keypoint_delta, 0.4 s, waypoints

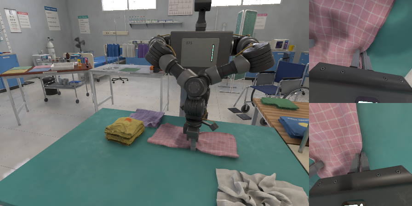R 177 483 659, 7 100 4, -32 6 -95, 6. L 222 483 797, -4 100 -3, 32 4 95, 8. Base. Camera 1277, 0 37 93, 100 0 0

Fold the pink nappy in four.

R500499500498501495502500504 L500500500498499495502499504 B500500500
